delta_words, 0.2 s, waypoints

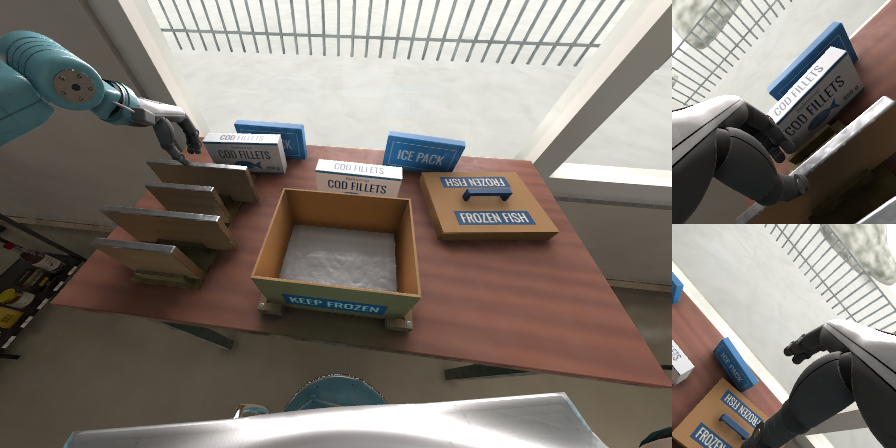R 275 -13 318, 0 100 0, -6 0 100, 96, tips 15 -12 123, 21 106 124, 4 106 125. L -330 310 427, 0 100 0, -13 0 -99, 27, tips 16 -26 124, 21 -68 126, 4 -67 125. Base. Head -4 53. Camera 459, 0 80 60, 100 0 0

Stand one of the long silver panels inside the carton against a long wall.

R right 0 L right 1 down 3 tipaway 0 close 1t500499500i500500500m500499500 B500500500 E500499
